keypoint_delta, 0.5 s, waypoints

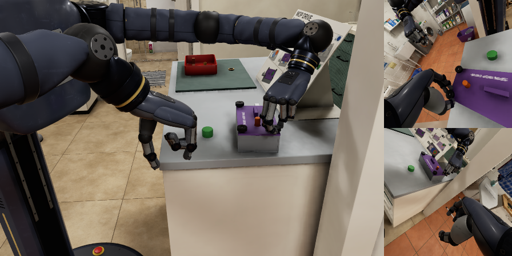R -47 280 449, 0 100 0, 90 0 43, 27, tips 15 17 124, 15 75 125, 6 43 74, -10 41 66, -21 39 59. L 187 336 663, 0 100 0, 75 0 66, 20, tips 15 -29 124, 24 -63 125, 6 -63 125, -10 -43 56, -22 -42 51. Base. Camera 1286, -2 45 89, 100 4 0

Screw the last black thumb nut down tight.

R500500500503500502495500498t500500500i500500500m500500500l500499499 L498500500474500528531500475t501506500i500493500m500494500r500502507l500502505 B500500500
